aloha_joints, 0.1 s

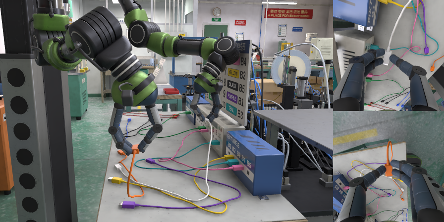R joints 48 -10 111 33 -80 123, 360 -441 186, -1 1 -100, -99 -17 1, 10, tips 0 -14 144, 12 13 146, -12 14 147. L joints -24 25 62 32 -111 55, 503 -30 152, -1 -1 -100, -90 -44 1, 10, tips 0 10 144, 12 -16 147, -12 -18 145. Torso joints 816. Base. Camera 497 -982 383, -13 97 -22, 99 13 0
[-0.421, 0.437, 1.074, 0.567, -1.946, 0.964, 0.08, 0.000, 0.010, 0.144, 0.012, -0.016, 0.147, -0.012, -0.018, 0.145, 0.838, -0.175, 1.941, 0.585, -1.395, 2.147, 0.08, 0.000, -0.014, 0.144, 0.012, 0.013, 0.146, -0.012, 0.014, 0.147, 0.816, 0.000, 0.000, 0.000]

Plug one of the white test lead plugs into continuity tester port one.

[-0.421, 0.437, 1.074, 0.566, -1.946, 0.964, 0.00, 0.000, -0.016, 0.128, 0.012, 0.009, 0.135, -0.012, 0.002, 0.137, 0.901, -0.200, 1.929, 0.467, -1.216, 2.364, 0.00, 0.000, 0.014, 0.129, 0.012, -0.010, 0.135, -0.012, -0.010, 0.135, 0.816, 0.000, 0.000, 0.000]
